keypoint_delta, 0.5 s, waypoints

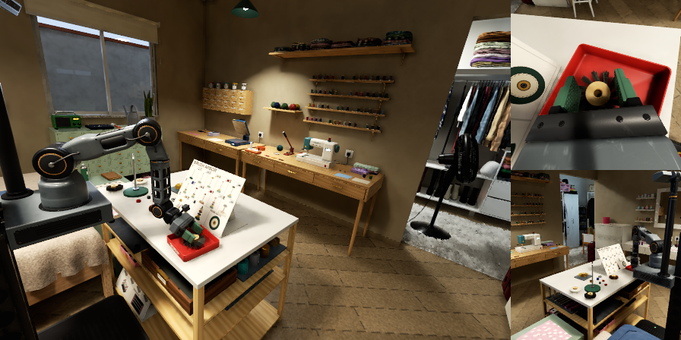R -213 595 864, 84 48 -25, -29 0 -96, 56. Base. Camera 1428, 3 31 95, 100 -8 0

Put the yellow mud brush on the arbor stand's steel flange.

R431463551499497528513499516 B500500500
